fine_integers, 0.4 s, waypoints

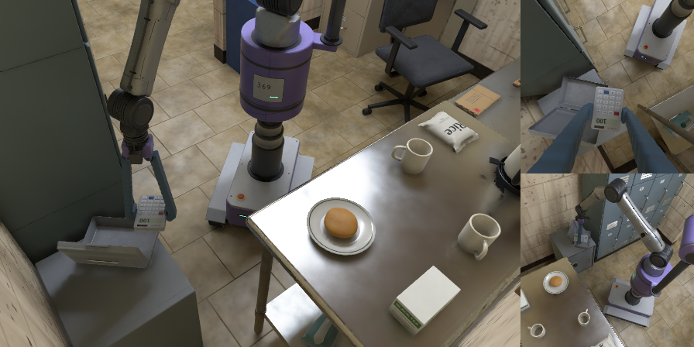R 777 -247 236, 6 0 -100, -24 97 -1, 94. Camera 1485 209 1333, -66 -10 -75, -21 98 5
77707,-24734,23630,-3784,30615,-92,9449

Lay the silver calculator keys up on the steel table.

75599,-12655,32977,-3791,30687,110,8968
